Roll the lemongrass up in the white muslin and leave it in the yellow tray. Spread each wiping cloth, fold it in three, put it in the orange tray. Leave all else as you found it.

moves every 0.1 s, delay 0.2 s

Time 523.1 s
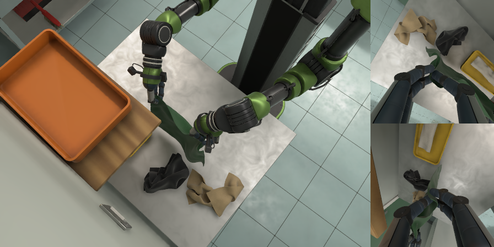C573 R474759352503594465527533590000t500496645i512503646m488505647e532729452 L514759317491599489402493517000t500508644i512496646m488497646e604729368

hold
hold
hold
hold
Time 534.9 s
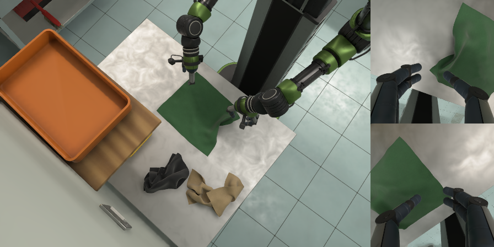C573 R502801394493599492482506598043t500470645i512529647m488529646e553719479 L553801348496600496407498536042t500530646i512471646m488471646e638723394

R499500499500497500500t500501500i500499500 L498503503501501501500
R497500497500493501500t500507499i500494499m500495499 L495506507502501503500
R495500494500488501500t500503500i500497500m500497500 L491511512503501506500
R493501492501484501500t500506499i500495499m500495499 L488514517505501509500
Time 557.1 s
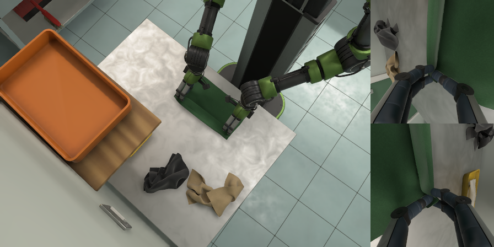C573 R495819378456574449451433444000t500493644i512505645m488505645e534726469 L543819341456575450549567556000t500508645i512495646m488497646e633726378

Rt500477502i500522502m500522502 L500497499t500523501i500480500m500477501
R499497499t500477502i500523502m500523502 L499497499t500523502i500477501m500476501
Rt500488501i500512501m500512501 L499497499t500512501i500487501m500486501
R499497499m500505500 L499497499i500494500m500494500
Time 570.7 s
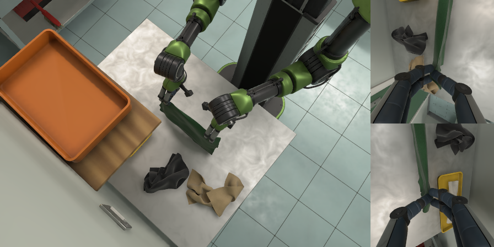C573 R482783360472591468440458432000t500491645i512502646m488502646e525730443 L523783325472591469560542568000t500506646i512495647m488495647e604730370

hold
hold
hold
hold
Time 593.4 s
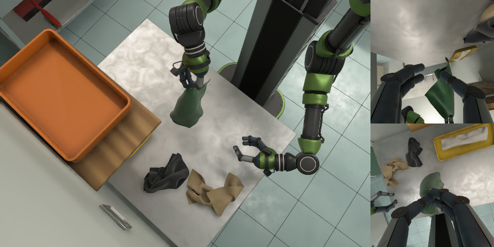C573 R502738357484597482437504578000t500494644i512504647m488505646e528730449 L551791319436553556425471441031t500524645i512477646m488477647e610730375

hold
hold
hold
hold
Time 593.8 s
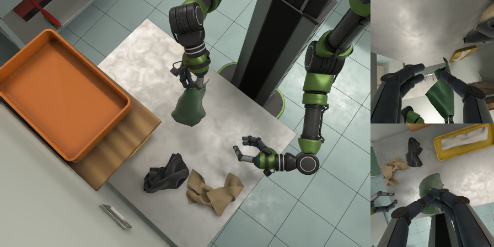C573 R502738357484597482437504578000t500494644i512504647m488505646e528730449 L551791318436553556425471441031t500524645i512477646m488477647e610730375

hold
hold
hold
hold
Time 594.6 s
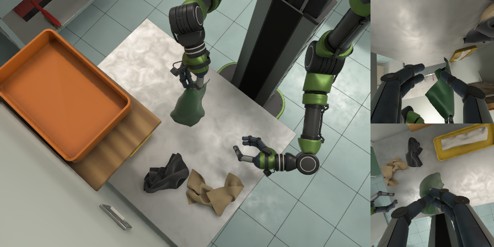C573 R502738357484597482437504578000t500494644i512504647m488505646e528730449 L551791319436553556425471441031t500524645i512477646m488477647e610730375

hold
hold
hold
hold
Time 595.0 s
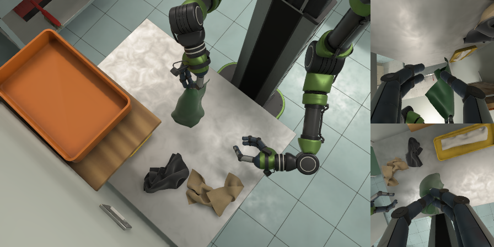C573 R502738357484597482437504578000t500494644i512504647m488505646e528730449 L551791319436553556425471441031t500524645i512477646m488477647e610730375

hold
hold
hold
hold
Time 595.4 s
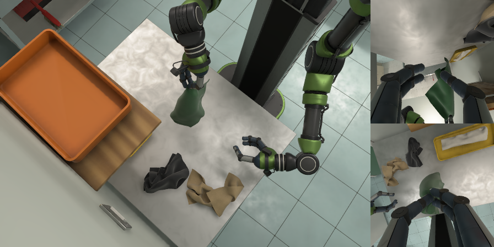C573 R502738357484597482437504578000t500494644i512504647m488505646e528730449 L551791319436553556425471441031t500524645i512477646m488477647e610730375

hold
hold
hold
hold
hold
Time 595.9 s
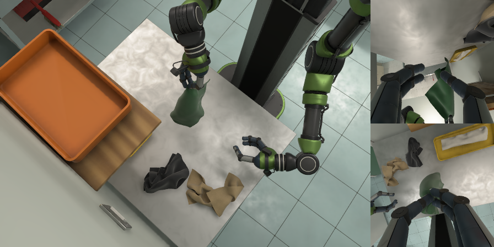C573 R502738357484597482437504578000t500494644i512504647m488505646e528730449 L551791319436553556425471441031t500524645i512477646m488477647e610730375

hold
R498499500499503499500 L498498503502499501500
R496499500499506498500 L494495505504498502500
R493499499499510496500 L490492509506497503500
R491499498499513495500 L486490511508496503500
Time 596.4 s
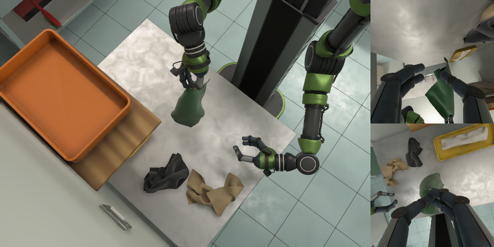C573 R502738357485597482439505579000t500494644i512504647m488505646e528730449 L550790319435552556425471441031t500524645i512477646m488477647e610730376

R489499497498515494500 L484488513509495504500
R489500497498516494500 L483488513510494504500
R489499497498516494500 L483488513510494505500
R489499498498516494500 L483488513510494505500
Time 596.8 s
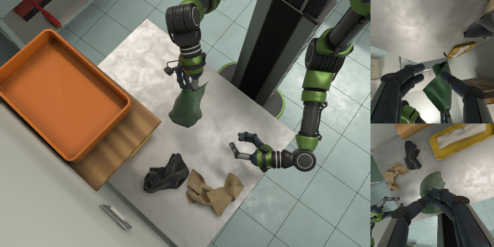C573 R499738356488598482452510587000t500494644i512504647m488505646e528730448 L545787322431544557429474434031t500524645i512477646m488477647e610729379

R489499498498516494500 L483487514510495505500
R489500498498516494500 L483487513510495505500
R489500497499516494500 L483487513510495505500
R489499497499516494500 L483488513510494505500
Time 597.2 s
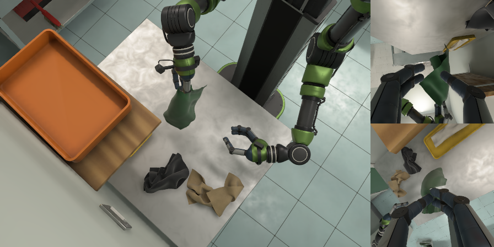C573 R495738355492598482470515594000t500494644i512504647m488505646e528730448 L539782327425533557435479427031t500524645i512477646m488477647e612729383

R489499497498516494500 L483488513510494504500
R489499498498516494500 L484488513510494504500
R489499498498515494500 L484488514510494505500
R489499498498515494500 L484488514510494505500
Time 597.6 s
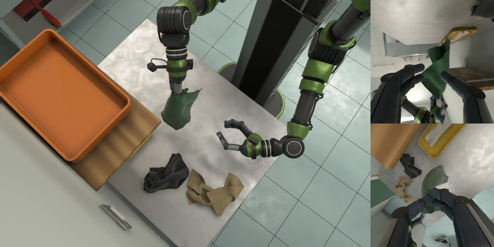C573 R491738353496598482490518598000t500494644i512505647m488505646e527730446 L533778331420522556441485421031t500524645i512477646m488477647e615728386

R489500497498516494500 L483487514510495505500
R489500497498516494500 L483487513510495505500
R489499497498516494500 L483487513509495505500
R490499498499515494500 L484488513509494504500
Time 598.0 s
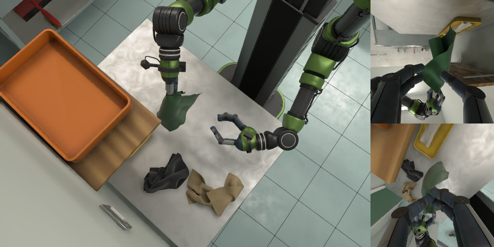C573 R487738352500598480510520597000t500494644i512505647m488505646e526730445 L527774335416511553447492416031t500524645i512477646m488477647e618728389

R492499498499513495500 L487491511508495503500
R494499499499509496500 L491493508506497503500
R497499500499505498500 L495495505
L499498503501499501500
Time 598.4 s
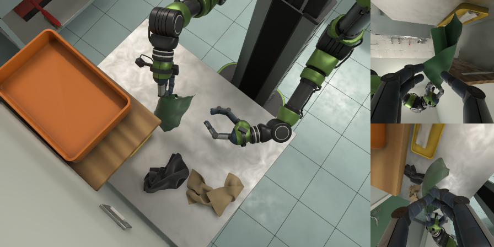C573 R483738351504598478528520594000t500494644i512505647m488504646e525730444 L521770339412502548452499412031t500524645i512477646m488477647e622727390

R500500501500501500500
hold
hold
hold
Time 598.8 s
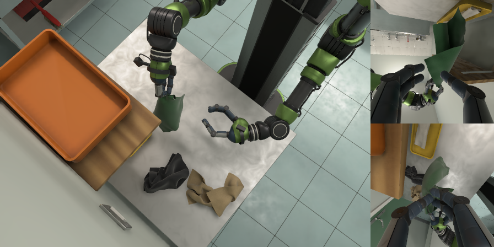C573 R483738351504597478531520593000t500494644i512505647m488504646e525730444 L520769340412500547453500412031t500524645i512477646m488477647e622727390

R501499501 L500499501
hold
R502499502
hold
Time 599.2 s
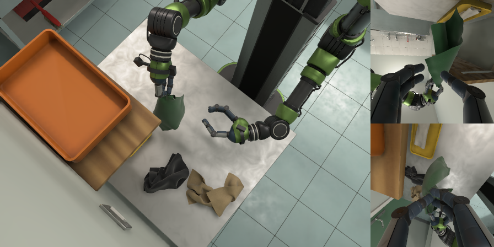C573 R483738351504597478531520593000t500494644i512505647m488504646e525730444 L520769340412500547453500412031t500524645i512477646m488477647e622727390

hold
R501499501
hold
hold
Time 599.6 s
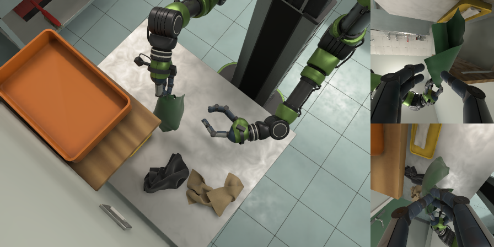C573 R483738351504597478531520593000t500494644i512505647m488504646e526730444 L520769340412500547453500412031t500524645i512477646m488477647e622727390

hold
hold
hold
hold
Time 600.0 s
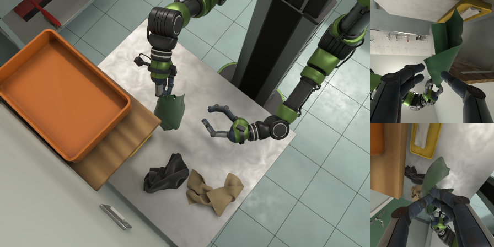C573 R483738351504597478531520593000t500494644i512505647m488504646e525730444 L520769340412500547453500412031t500524645i512477646m488477647e622727390

hold
hold
hold
hold
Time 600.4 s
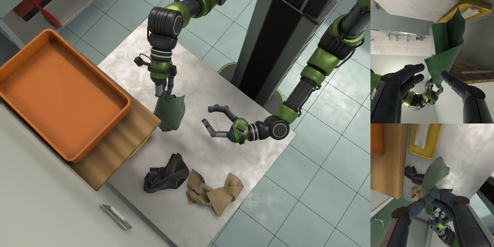C573 R483738351504597478531520593000t500494644i512505647m488504646e525730444 L520769340412500547453500412031t500524645i512477646m488477647e622727390

hold
hold
hold
hold
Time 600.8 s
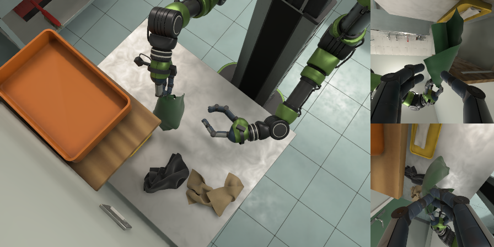C573 R483738351504597478531520593000t500494644i512505647m488504646e525730444 L520769340412500547453500412031t500524645i512477646m488477647e622727390

hold
hold
hold
hold
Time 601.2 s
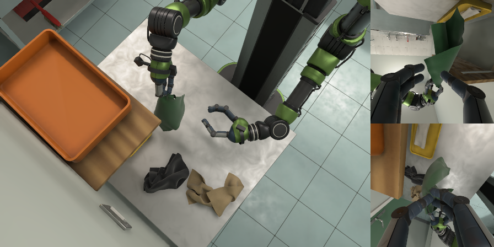C573 R483738351504597478531520593000t500494644i512505647m488504646e525730444 L520769340412500547453500412031t500524645i512477646m488477647e622727390

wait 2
L501498502497501499500t500499500i500501500m500502500
L502497504492502499500t500495499i500504499m500505499
L502496506487503498500t500498500i500501500m500502500
L502495508483504497500t500500501m500499500
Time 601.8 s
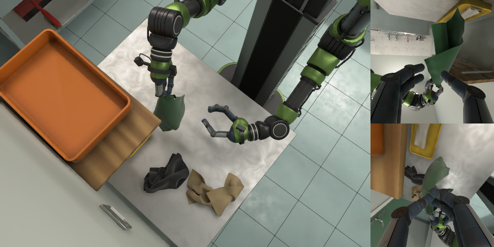C573 R483738351504597478531520593000t500494644i512505647m488504646e525730444 L520769340412502548452498412029t500524645i512477646m488477647e623727390

L502494509480504496500t500502501
L502494509479504495500m500499500
L502494510478505495500
L502494510479505496500
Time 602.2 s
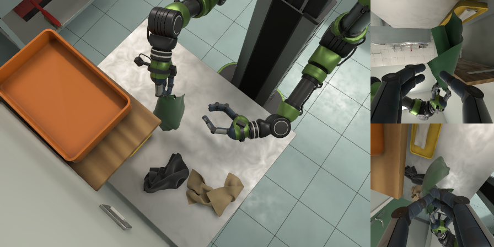C573 R483738351504597478531520593000t500494644i512505647m488504646e525730444 L520768342414515550448483416028t500523646i512478646m488478647e625726393

L501494510479505496500
L501495509479505496500
L500495509479505496500
L500494510479505496500
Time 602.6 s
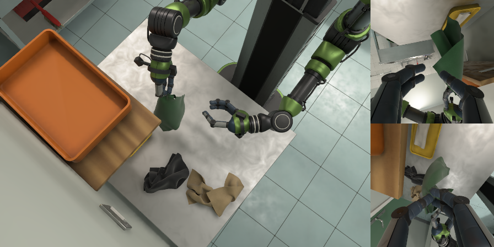C573 R483738351504597478531520593000t500494644i512505647m488504646e525730444 L521766346419532548442465426028t500523646i512478646m488478647e628725395

L499494510479504496500
L499495510479504496500
L499495509478505496500
L499495509478505496500
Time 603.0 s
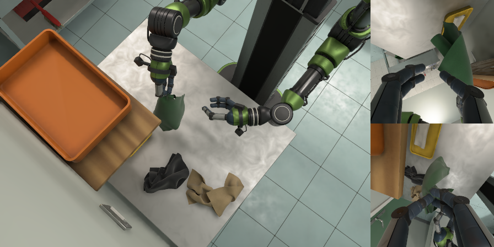C573 R483738351504597478531520593000t500494644i512505647m488504646e525730444 L521765348423548542437451440028t500523646i512478646m488478647e632724396

L498495509479505496500
L497495508479504496500
L497495508479505496500
L497496508479505495500
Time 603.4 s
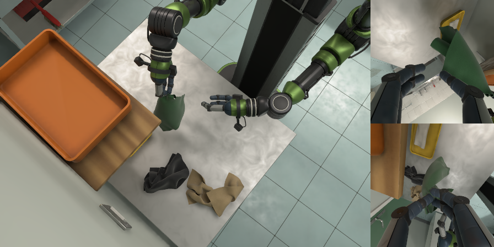C573 R483738351504597478531520593000t500494644i512505647m488504646e525730444 L520764351428561532431441458028t500523646i512478646m488478647e637722395

L496496508479505495500
L495496507479504496500
L495496507479504496500
L495496507479505496500
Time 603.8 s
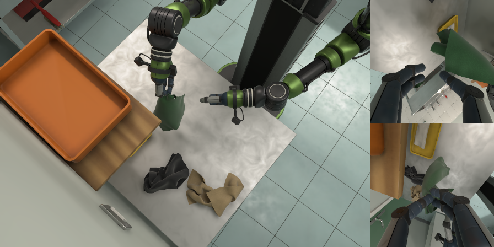C573 R483738351504597478531520593000t500494644i512505647m488504646e525730444 L519763353433572519425437478028t500523646i512478646m488478647e642722392

L495496507479505496500
L494496508479505496500
L494497508479505496500
L494496508479505496500
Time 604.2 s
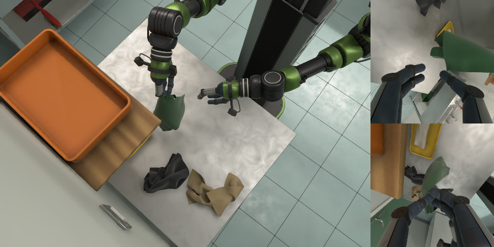C573 R483738351504597478531520593000t500494644i512505647m488504646e525730444 L517762355438578504422438498028t500523646i512478646m488478647e645721387

L494497507479505496500
L493497508479504496500
L493497508479504496500
L493497508478505496500
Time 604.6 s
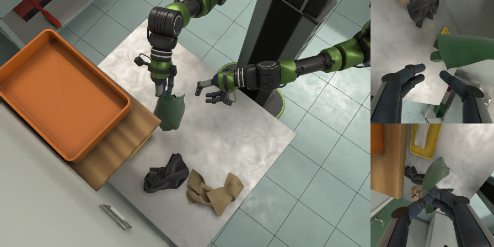C573 R483738351504597478531520593000t500494644i512505647m488504646e525730444 L515761357441580487419444518028t500523646i512478646m488478647e646722380

L493497508478505496500
L492498508478505495500
L492498508479504495500
L492498508479504496500
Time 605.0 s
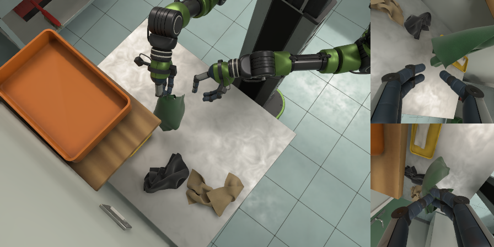C573 R483738351504597478531520593000t500494644i512505647m488504646e525730444 L512760359444577470418455536028t500523646i512478646m488478647e644723373

L492498508479504496500
L492497508479505496500
L492498507478505495500
L492499507478505495500
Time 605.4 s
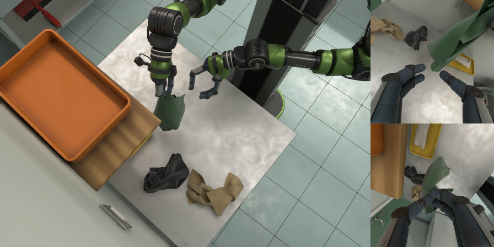C573 R483738351504597478531520593000t500494644i512505647m488504646e525730444 L509760361446570454419470550028t500523646i512478646m488478647e639725368

L491498508479505496500
L492499508480504496500
R501499501 L493499507483504497500
L495500505488503497500
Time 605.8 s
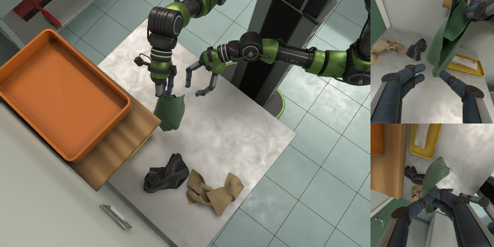C573 R483738351504597478531520593000t500494644i512505647m488504646e525730444 L506759363446559440421489560028t500523646i512478646m488478647e633726366

L497499503493502499500
hold
L501499501499500500500
hold
